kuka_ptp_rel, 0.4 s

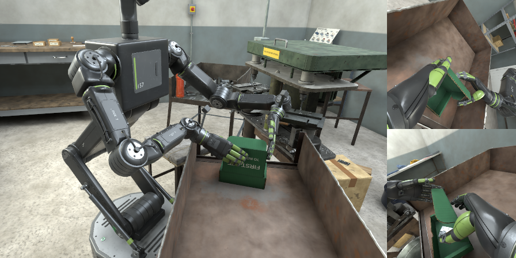R joints 46 17 -91 108 -15 -69 145, 439 111 759, 33 75 -58, 92 -39 1, 88, tips 14 -4 124, 21 98 126, 4 98 125, -13 99 122, -28 99 105. L joints 43 25 -15 59 87 -103 18, 484 169 813, -70 -66 -28, -69 51 51, 29, tips 55 -104 75, 26 -142 98, 4 -153 101, -18 -145 97, -40 -123 85. Torso joints 330. Base. Camera 740 -744 1253, -46 79 -41, 86 51 2

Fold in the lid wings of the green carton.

R: PTP_REL {A1 1.36, A2 -0.12, A3 -1.38, A4 0.08, A5 0.50, A6 -0.49, A7 0.11}
R: GRIP(85.6)
L: PTP_REL {A1 -0.28, A2 0.30, A3 0.01, A4 0.61, A5 0.00, A6 -0.19, A7 0.52}
L: GRIP(28.8)
